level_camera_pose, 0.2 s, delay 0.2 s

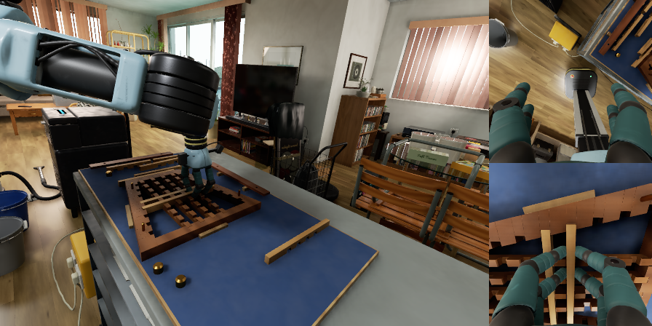R -110 332 627, 4 100 1, 69 -3 -72, 6, tips 19 -10 130, 19 12 130, -19 11 130, -19 -11 130. L -645 64 742, 0 100 0, 97 0 -25, 112, tips 19 66 131, 19 -66 131, -19 -66 131, -19 66 131. Base. Camera 372, 3 35 94, 100 -8 0
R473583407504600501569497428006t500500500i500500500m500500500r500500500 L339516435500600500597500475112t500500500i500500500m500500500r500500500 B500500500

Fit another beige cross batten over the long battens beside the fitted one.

R473585407505600501569497428000t500517492i500472483m500473484r500525486
